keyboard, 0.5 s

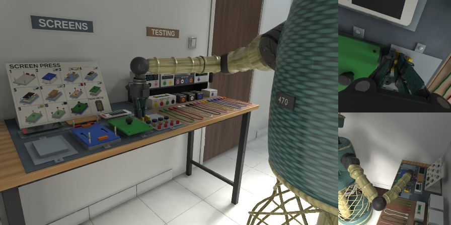R -135 319 1021, 0 100 0, 75 0 66, 9. Base. Camera 349, 1 29 96, 100 -3 0

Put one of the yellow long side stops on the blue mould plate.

> a30 r37 s40 x9
